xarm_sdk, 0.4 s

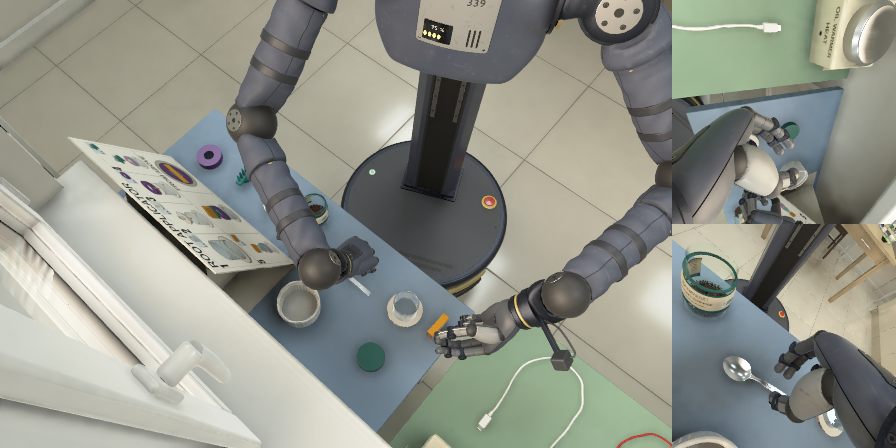R 441 -93 43, 10 -4 -99, -92 38 -11, 24, tips 15 27 124, 24 66 125, 6 66 126, -10 40 66, -21 39 60. L 557 121 156, 34 -93 -10, -18 -17 97, 24, tips 15 -27 125, 24 -66 125, 6 -66 125, -10 -40 66, -22 -39 60. Base. Camera 809 60 1144, -38 -17 -91, -31 95 -5
right.set_servo_cartesian([441.3, -93.3, 43.0, -173.8, 0.2, -112.5])
right.set_gripper_position(209)
right.move_thumb(14.9, 27.4, 124.1)
right.move_index(23.5, 66.0, 125.4)
right.move_middle(6.0, 66.0, 125.6)
right.move_ring(-10.0, 40.1, 66.0)
right.move_little(-21.4, 39.0, 59.6)
left.set_servo_cartesian([556.9, 121.4, 156.1, 96.2, -13.0, 18.7])
left.set_gripper_position(214)
left.move_thumb(14.6, -27.0, 124.5)
left.move_index(24.0, -66.2, 125.5)
left.move_middle(5.8, -66.2, 125.5)
left.move_ring(-10.0, -40.0, 65.8)
left.move_little(-21.5, -39.0, 59.8)
base.move(0.0, 0.0, 0.0)

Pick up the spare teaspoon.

right.set_servo_cartesian([440.5, -93.1, 37.9, -173.9, 0.2, -112.6])
right.set_gripper_position(210)
right.move_thumb(15.4, 27.4, 124.8)
right.move_index(23.5, 66.2, 125.4)
right.move_middle(6.0, 66.2, 125.6)
right.move_ring(-10.1, 40.1, 66.1)
right.move_little(-21.1, 39.0, 59.7)
left.set_servo_cartesian([556.8, 121.6, 156.2, 96.1, -13.0, 18.7])
left.set_gripper_position(212)
left.move_thumb(14.6, -26.6, 124.3)
left.move_index(23.4, -66.8, 125.7)
left.move_middle(5.8, -66.0, 125.3)
left.move_ring(-10.1, -40.1, 65.2)
left.move_little(-20.9, -39.0, 59.0)
